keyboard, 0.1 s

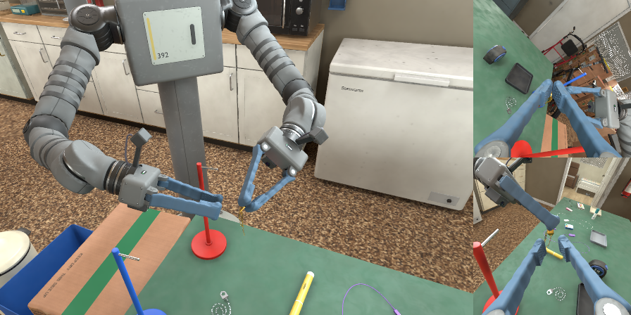R -56 416 420, 94 30 -12, 0 -37 -93, 23. L 11 408 419, -52 25 -82, -72 -64 26, 0. Camera 646, -2 59 81, 100 3 0

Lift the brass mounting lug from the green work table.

L> x1
